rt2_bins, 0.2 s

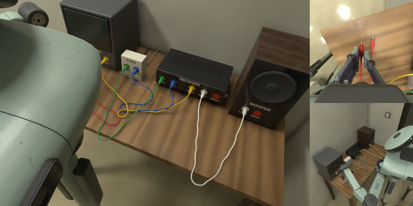R 538 183 850, 0 0 -100, 89 -46 0, 11. Base. Camera -38 -296 1447, 66 8 -75, 19 -98 6

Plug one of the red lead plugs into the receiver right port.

0 129 117 165 128 128 113 255 128 128 128
